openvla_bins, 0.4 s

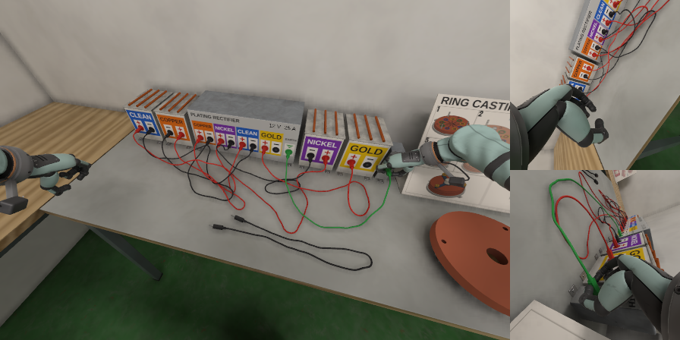R 425 9 629, 8 42 90, -97 -17 17, 6, tips 20 26 89, 15 53 92, 6 37 52. L -414 32 448, -27 59 76, -36 67 -65, 8, tips 15 -25 90, 15 -55 91, 6 -36 62. Base. Head 0 34. Camera 505, 0 -70 -72

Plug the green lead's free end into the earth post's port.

124 137 118 142 133 128 20 126 128 128 128 128 128 128 127 130 128 128 128 128 128 128 26 128 128 128 128 128 128 128 128 128 128 128 128 128 128
